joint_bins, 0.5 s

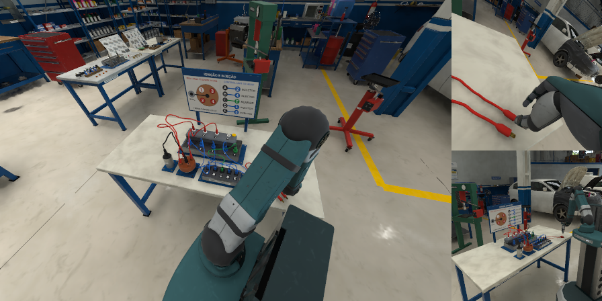R joints 107 35 133 -25 13, -54 -443 870, 13 -7 -99, -47 -88 0, 12, tips 15 28 125, 16 66 125, 7 43 74. Torso joints 673. Base. Head -57 46. Camera -16 106 1627, 38 -59 -71, -84 -54 0

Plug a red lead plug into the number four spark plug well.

126 156 115 113 126 31 128 128 128 128 128 128 128 128 128 128 128 128 128 128 128
